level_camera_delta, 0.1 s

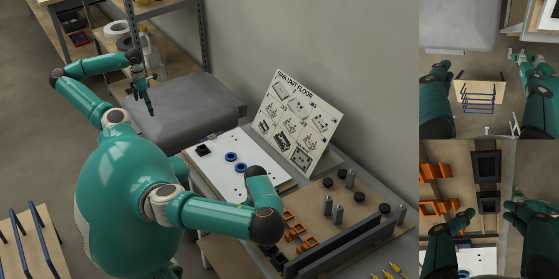R 51 1226 992, -1 100 -2, -88 -2 -48, 50, tips 0 -34 146, 12 33 147, -12 33 147. L -383 1082 1571, 0 100 0, 49 0 -87, 126, tips 0 75 145, 12 -74 147, -12 -74 147. Base. Camera 2158, -6 64 77, 100 9 0

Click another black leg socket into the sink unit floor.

R500520500500499500501t500500500i500499500m500500500 L500500500 B500500500
